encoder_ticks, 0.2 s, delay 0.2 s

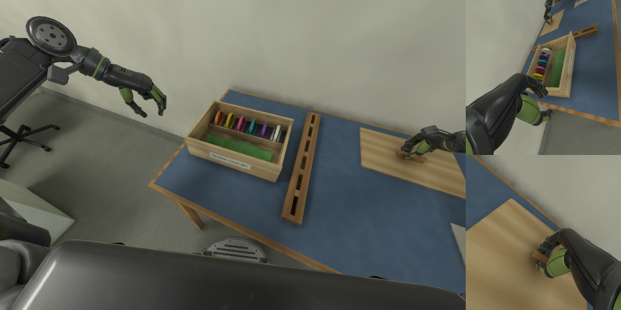R joints 64 68 -69 50 85 -45 -1, 536 -638 23, -1 0 -100, 95 -32 -1, 12, tips 15 31 124, 23 58 125, 5 58 124, -10 40 60, -21 39 55. L joints 84 70 -68 95 117 -78 -42, 455 299 211, 1 -6 -100, -37 93 -6, 34, tips 15 -23 124, 23 -71 125, 6 -71 125, -10 -40 66, -21 -39 60. Torso joints 361. Base. Camera 95 7 520, 59 6 -81, 11 -99 0
2776,2822,1265,2620,3018,1535,2037,12,15,31,124,23,58,125,5,58,124,-10,40,60,-21,39,55,3008,2846,1279,3129,3385,1162,1565,34,15,-23,124,23,-71,125,6,-71,125,-10,-40,66,-21,-39,60,361,0,0,2048

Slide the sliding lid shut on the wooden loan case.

2822,2843,1229,2654,3014,1515,2061,0,18,61,112,21,44,119,5,45,118,-10,41,57,-21,40,51,3009,2847,1280,3130,3385,1161,1565,34,15,-23,124,23,-70,125,6,-71,125,-10,-40,66,-21,-39,60,360,0,0,2048
